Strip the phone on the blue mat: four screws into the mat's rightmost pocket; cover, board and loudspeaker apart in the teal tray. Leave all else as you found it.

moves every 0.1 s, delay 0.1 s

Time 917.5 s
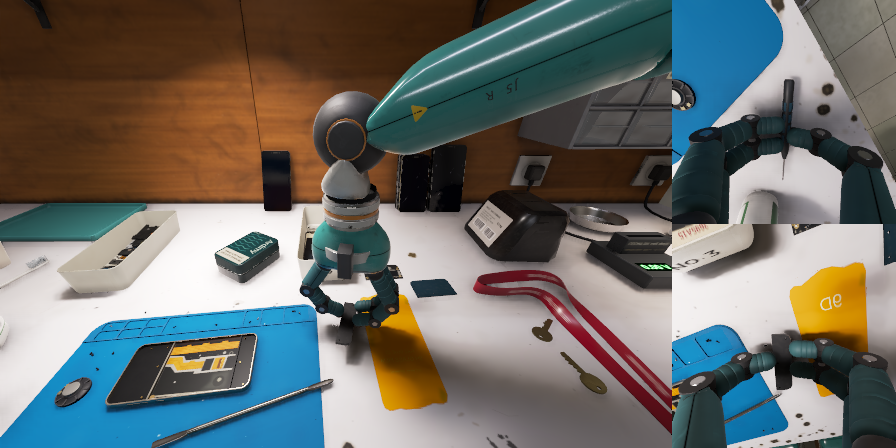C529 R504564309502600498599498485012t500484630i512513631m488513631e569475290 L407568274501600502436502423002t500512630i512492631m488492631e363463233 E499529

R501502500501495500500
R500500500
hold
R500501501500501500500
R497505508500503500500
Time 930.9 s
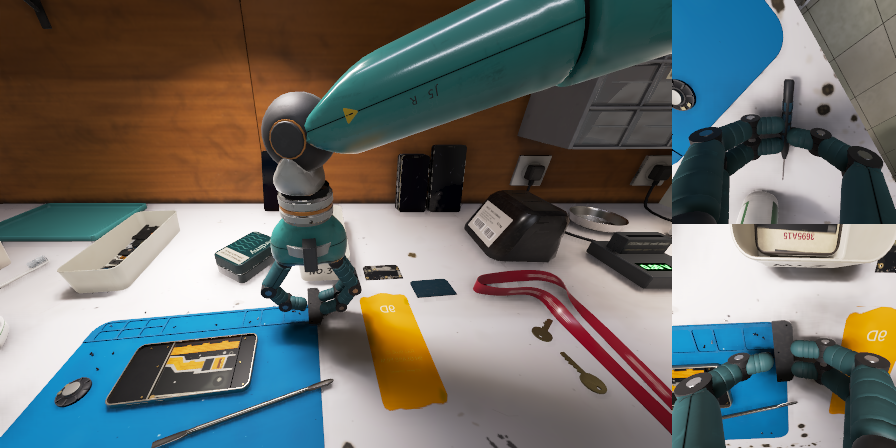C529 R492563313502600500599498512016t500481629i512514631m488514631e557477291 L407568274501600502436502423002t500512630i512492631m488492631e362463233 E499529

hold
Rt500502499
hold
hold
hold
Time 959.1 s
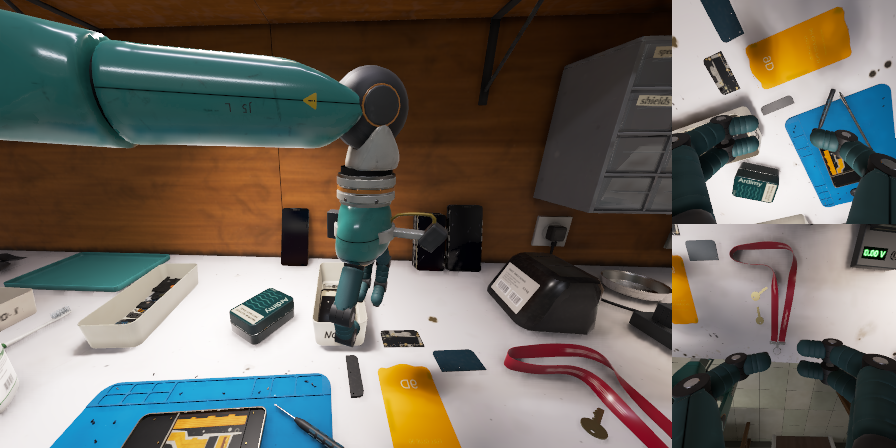C518 R591525290503600500600497506024t500479629i512520631m488520631e631453230 L508551316500600501464502407048t500534630i512468631m488468631e437490292 E503517

L529480535502482499500
L526481532502483499500
L523483529501485500500
L519487523501488500500
L511493513
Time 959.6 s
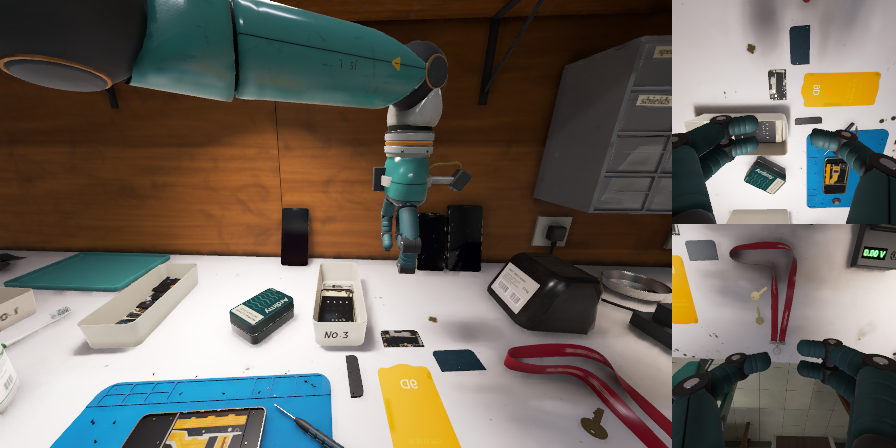C518 R591525290503600500600497506024t500479629i512520631m488520631e631453229 L523541334500600501495501400048t500534630i512468631m488468631e462481290 E503517

hold
hold
hold
R500502500 L500502500
R500509500499500500500e502512503 L500511500499500500500e496508506
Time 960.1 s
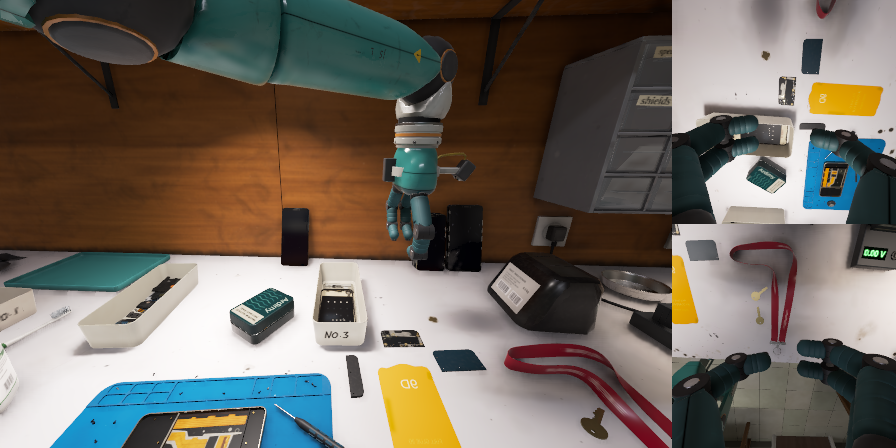C518 R591525290503600500600497506024t500479629i512520631m488520631e631453229 L526539337500600502500502400048t500534630i512468631m488468631e468479288 E503517

R500518500498500500500e504524505 L500521499498500500500e491517514
R500526499498500500500e506532505 L500529499e487526520
R500525501e505531503 L500526501500500500500e487524519
R501523500e504526502 L500522500e490522516
R500519500e502522501 L500517500e491519514
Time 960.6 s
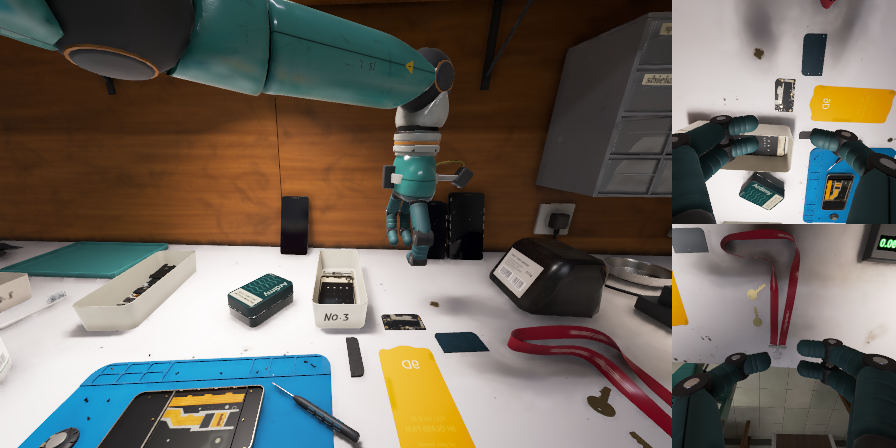C517 R592528287502600498600498507024t500479629i512520631m488520631e635457228 L527543332500600500501500400048t500534630i512468631m488468631e465481290 E503517

R500517500e502520500 L500516500e492519513
R500516500e501520500 L500516500e493519511
R500517500e501519499 L500516500e495519510
R500517500501500500500e501519499 L500515501e495518509
R499517501e500519499 L500516501501500500500e496519508
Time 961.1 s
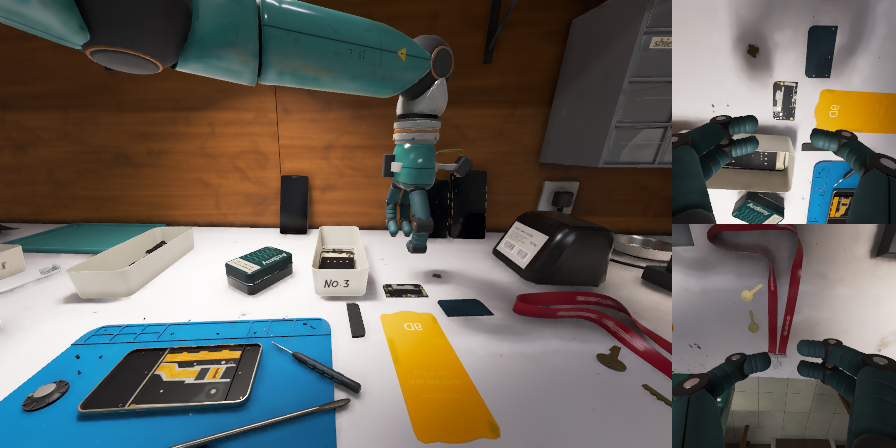C517 R593521293502600498600498506024t500479629i512520631m488520631e636451234 L528536339500600501500501400048t500534630i512468631m488468631e461475304 E503517

R500515500e500517499 L500514501e496517507
R500511500501500500500e499514498 L500510500501500500500e497513506
Re499508497 L500503501e498505504
hold
L500499500
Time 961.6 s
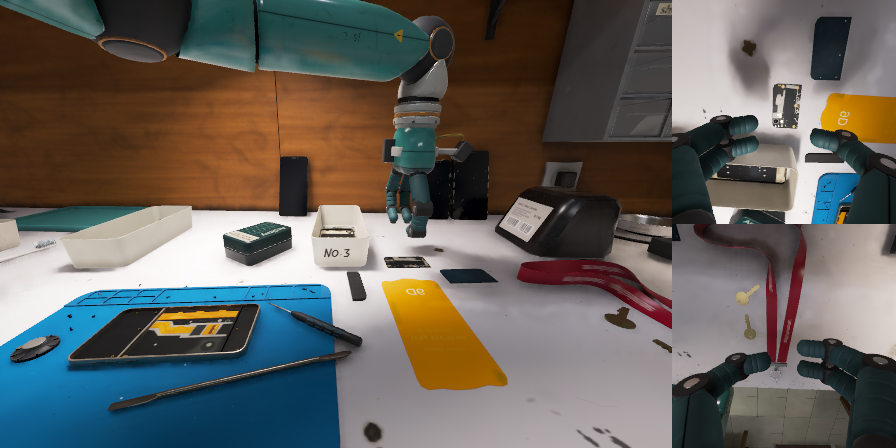C518 R593516294503600500600497506024t500479629i512520631m488520631e636447235 L528530341500600502501502400048t500534630i512468631m488468631e459470308 E503517

hold
L500502500500500500500
L501502500
L502507499
R500500500 L503514499
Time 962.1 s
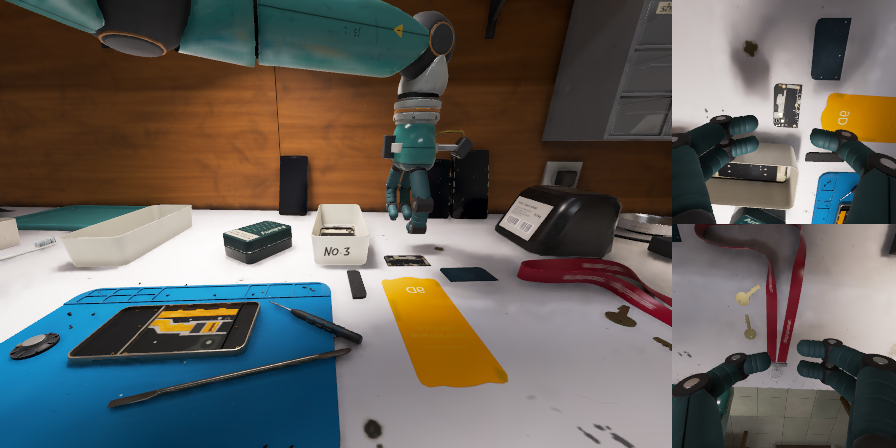C518 R593515294503600500600497506024t500479629i512520631m488520631e636447235 L528529341500600503501503400048t500534630i512468631m488468631e459469308 E503517

L503519499
L503519498
L502519498
L501518499
L500513500
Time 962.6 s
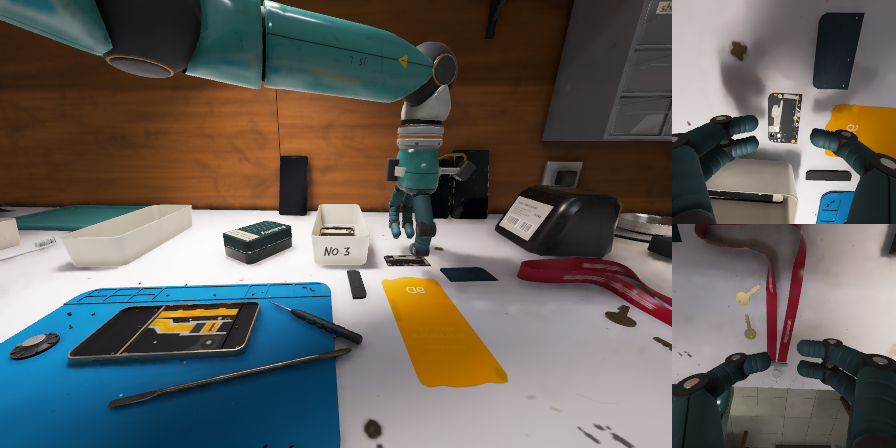C518 R593515294502600500600498506024t500479629i512520631m488520631e636447235 L529537340500600502501502400048t500534630i512468631m488468631e461474308 E503517

hold
hold
hold
L500501500
L500502500
L500504500
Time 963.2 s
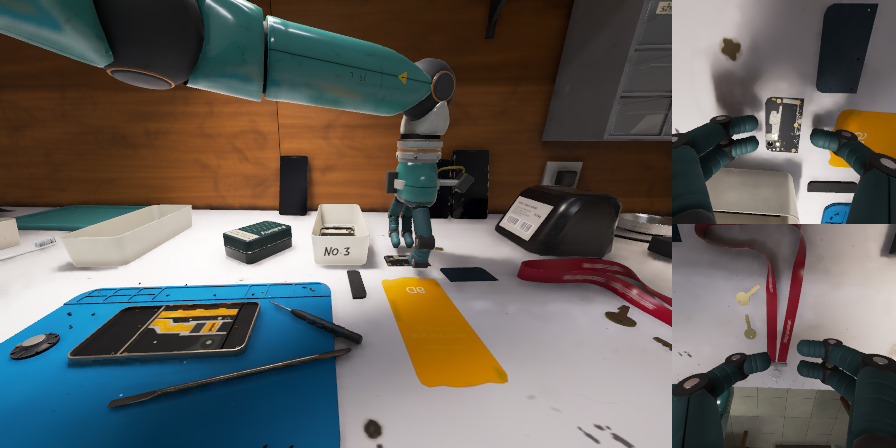C518 R593515294503600500600498506024t500479629i512520631m488520631e636447235 L529541340500600503501503400048t500534630i512468631m488468631e461476307 E503517

L500505500
L500505500
L500505500
L500505500
L500505500
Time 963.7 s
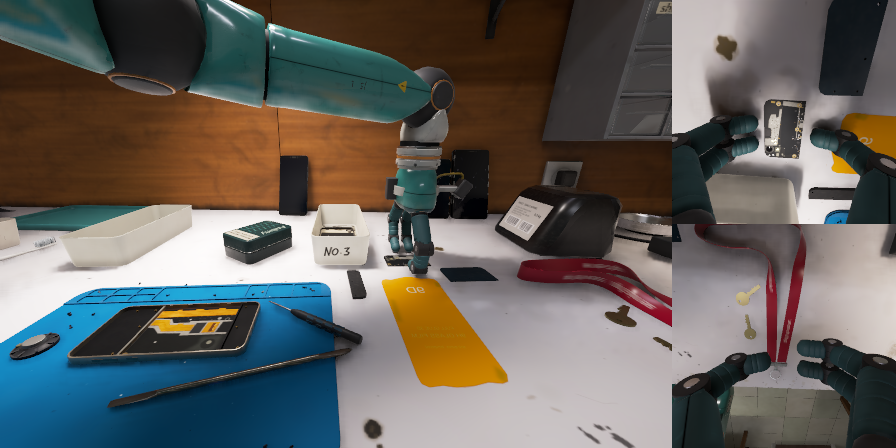C518 R593515294503600500600498506024t500479629i512520631m488520631e636447235 L530543340500600502501502400048t500534630i512468631m488468631e462477307 E503517

L500500500
hold
hold
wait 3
Lt500496500i500504500m500504500
Lt500488500i500511500m500512500
